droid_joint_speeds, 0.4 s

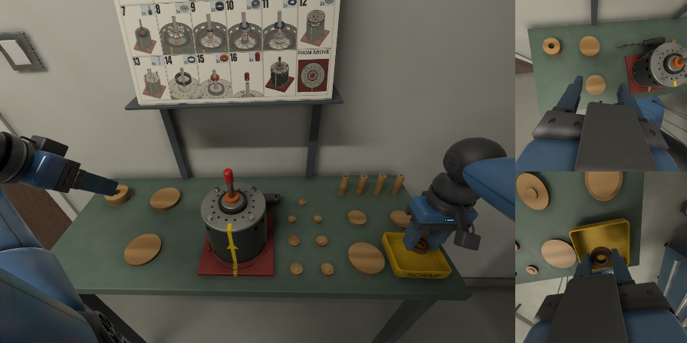R joints -2 -5 88 0 -83 7, 395 -207 844, 0 0 -100, -10 -100 0, 38. L joints 48 4 103 33 -94 -64, 453 445 1026, 53 -22 -82, -39 -92 0, 66. Torso joints 844. Base. Camera 106 140 1314, 77 -1 -64, -5 -100 -5

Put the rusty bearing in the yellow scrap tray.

[0.01, 0.02, -0.12, 0.00, 0.10, -0.01, 1.00, 0.00, 0.00, 0.00, 0.00, 0.00, 0.00, 0.30, 0.000, 0.000, 0.000, 0.000]
